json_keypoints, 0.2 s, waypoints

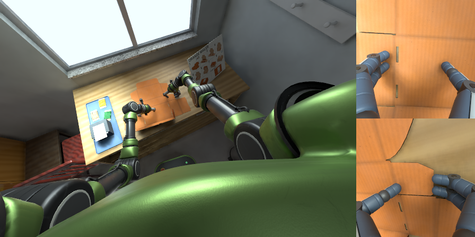R 672 -132 787, 2 19 -98, 5 -98 -19, 50, tips 0 -33 129, 12 34 131, -12 35 131. L 576 94 800, 30 4 -95, 2 -100 -4, 97, tips 0 57 145, 12 -55 147, -12 -57 146. Base. Camera 89 -19 1646, 39 -12 -91, -29 -96 0
{"right": {"points": [669.3, -154.8, 904.9, 670.4, -97.3, 793.8, 673.6, -166.4, 780.4], "thumb": [0.0, -32.8, 129.5], "index": [11.5, 34.4, 130.7], "middle": [-11.5, 35.1, 130.9]}, "left": {"points": [539.5, 89.3, 914.6, 577.2, 36.0, 798.3, 574.4, 152.4, 802.4], "thumb": [0.0, 57.4, 144.7], "index": [11.5, -55.3, 147.1], "middle": [-11.5, -57.1, 145.9]}, "base": [0.0, 0.0, 0.000]}

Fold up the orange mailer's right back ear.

{"right": {"points": [671.1, -156.8, 920.5, 668.7, -98.0, 812.0, 671.9, -152.8, 797.2], "thumb": [0.0, -32.6, 129.8], "index": [11.5, 32.1, 130.1], "middle": [-11.5, 31.5, 131.1]}, "left": {"points": [537.2, 88.8, 905.0, 573.1, 38.1, 787.3, 571.6, 153.1, 793.7], "thumb": [0.0, 55.9, 146.1], "index": [11.5, -55.7, 147.0], "middle": [-11.5, -54.9, 147.2]}, "base": [0.0, 0.1, 0.001]}
